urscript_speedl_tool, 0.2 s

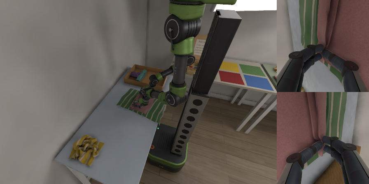R 29 931 1046, -70 67 26, -62 -75 23, 0, tips 0 -8 145, 12 7 148, -12 7 148. L -36 931 870, -70 67 26, 62 75 -24, 0, tips 0 6 145, 12 -6 147, -12 -8 148. Base. Camera 1760, 0 66 75, 100 0 0

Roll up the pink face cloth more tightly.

speedl(in_tool([0.001, 0.029, 0.008, 0.36, -0.03, 0.03]), a=5) # right
rq_move(255) # right
set_thumb([0.000, -0.050, 0.023]) # right
set_index([0.000, 0.046, 0.018]) # right
set_middle([0.000, 0.048, 0.015]) # right
speedl(in_tool([0.001, -0.035, 0.016, -0.36, 0.01, 0.00]), a=5) # left
rq_move(255) # left
set_thumb([0.000, 0.052, 0.023]) # left
set_index([0.000, -0.051, 0.017]) # left
set_middle([0.000, -0.051, 0.019]) # left
set_base([0.000, 0.000, 0.00])
